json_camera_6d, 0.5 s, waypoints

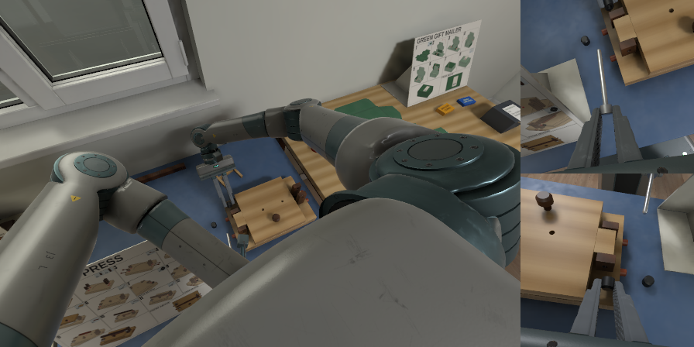R -120 106 836, 26 90 34, -91 35 -23, 19. L -75 279 659, -22 25 94, 95 -16 26, 17. Base. Head -39 57. Camera 818, 0 -54 -84
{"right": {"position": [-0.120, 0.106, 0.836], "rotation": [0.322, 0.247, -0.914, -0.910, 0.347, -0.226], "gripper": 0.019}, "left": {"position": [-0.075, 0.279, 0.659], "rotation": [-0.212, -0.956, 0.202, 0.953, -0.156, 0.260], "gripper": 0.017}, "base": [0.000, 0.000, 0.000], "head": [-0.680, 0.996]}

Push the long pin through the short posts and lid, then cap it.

{"right": {"position": [-0.120, 0.106, 0.835], "rotation": [0.322, 0.246, -0.914, -0.910, 0.347, -0.227], "gripper": 0.000}, "left": {"position": [-0.009, 0.297, 0.720], "rotation": [-0.365, -0.930, 0.041, 0.911, -0.348, 0.223], "gripper": 0.000}, "base": [0.000, 0.000, 0.000], "head": [-0.678, 0.996]}
